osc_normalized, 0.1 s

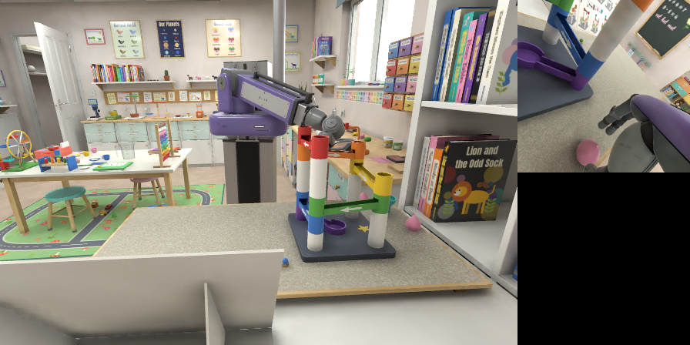R 392 323 80, 0 0 -100, 65 -76 0, 50, tips 15 15 122, 23 80 123, 6 80 123, -9 31 78, -18 32 70. Base. Camera 1247 318 415, -94 -18 -30, -18 98 -2

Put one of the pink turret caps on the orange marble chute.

[-0.003, -0.001, -0.049, 0.000, 0.000, 0.000, 0.01, 0.000, 0.019, 0.000, 0.000, -0.019, 0.000, 0.000, -0.006, 0.000, 0.000, 0.000, 0.000, 0.000, 0.000, 0.000, 0.000, 0.000, 0.000]
